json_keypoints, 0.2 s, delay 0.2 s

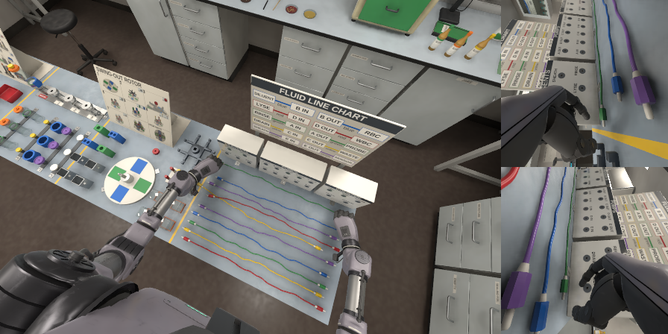R 483 -322 47, 72 -30 -62, 54 81 24, 20, tips 15 22 124, 23 71 125, 5 43 74, -11 40 66, -27 38 59. L 476 346 47, 72 32 -62, -56 80 -23, 20, tips 15 -22 124, 23 -71 125, 5 -44 75, -11 -40 66, -27 -38 59. Base. Camera 211 23 925, 33 15 -93, 42 -91 0
{"right": {"points": [395.9, -285.4, 121.5, 472.0, -337.6, 42.2, 493.5, -305.5, 51.7], "thumb": [14.8, 22.3, 124.1], "index": [22.6, 70.7, 125.2], "middle": [5.0, 43.4, 74.0], "ring": [-11.3, 40.0, 65.9], "little": [-27.0, 37.5, 59.4]}, "left": {"points": [389.9, 308.2, 121.4, 464.7, 362.4, 42.2, 487.0, 330.5, 51.6], "thumb": [14.9, -22.3, 124.2], "index": [22.6, -70.8, 125.2], "middle": [5.0, -43.9, 74.7], "ring": [-11.3, -39.9, 66.0], "little": [-27.0, -37.5, 59.4]}, "base": [0.0, 0.0, 0.000]}

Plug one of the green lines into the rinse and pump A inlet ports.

{"right": {"points": [402.8, -253.9, 118.2, 468.6, -323.2, 43.9, 491.3, -304.5, 53.0], "thumb": [14.8, 28.8, 124.1], "index": [21.9, 64.2, 125.2], "middle": [5.0, 43.0, 74.8], "ring": [-11.3, 40.0, 66.0], "little": [-27.1, 37.0, 59.2]}, "left": {"points": [396.6, 280.3, 119.5, 463.2, 348.6, 45.1, 485.7, 329.1, 53.8], "thumb": [15.0, -28.4, 124.2], "index": [22.4, -65.4, 125.2], "middle": [5.0, -43.9, 74.8], "ring": [-11.3, -39.9, 66.1], "little": [-27.1, -36.9, 59.2]}, "base": [0.0, -0.1, 0.000]}
